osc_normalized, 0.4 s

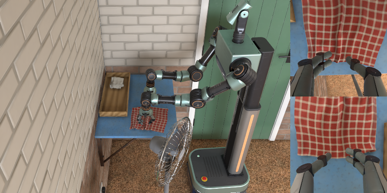R 570 -118 874, 5 16 -99, 99 -12 3, 35, tips 0 -27 146, 12 25 146, -12 26 147. L 612 74 873, 1 -14 -99, -98 18 -3, 34, tips 0 26 145, 12 -25 147, -12 -25 146. Base. Camera 715 1591 2322, -5 -78 -63, -100 7 -1

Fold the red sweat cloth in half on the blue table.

[-0.007, -0.002, -0.137, 0.000, -0.006, -0.001, 0.44, 0.000, 0.000, 0.000, 0.000, 0.000, 0.000, 0.000, 0.000, 0.000, -0.004, 0.003, -0.136, -0.025, -0.002, -0.001, 0.46, 0.000, 0.000, 0.000, 0.000, 0.000, 0.000, 0.000, 0.000, 0.000, 0.000, 0.000, 0.000]
